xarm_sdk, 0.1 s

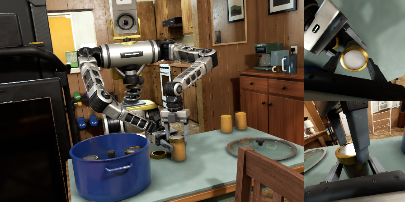R 456 74 75, 96 22 -17, 22 -97 0, 65. L 460 75 111, 0 0 -100, 71 70 0, 71. Base. Camera 1525 -345 492, -94 28 -18, 30 95 -9
right.set_servo_cartesian([456.1, 74.1, 75.4, -179.1, -79.9, 12.0])
right.set_gripper_position(506)
left.set_servo_cartesian([459.6, 74.7, 111.1, -179.9, 0.0, 134.7])
left.set_gripper_position(546)
base.move(0.0, 0.0, 0.0)

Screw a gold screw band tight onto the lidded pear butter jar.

right.set_servo_cartesian([456.1, 74.0, 75.4, -179.7, -79.9, 12.6])
right.set_gripper_position(460)
left.set_servo_cartesian([459.9, 75.7, 111.3, -180.3, -0.3, 127.7])
left.set_gripper_position(623)
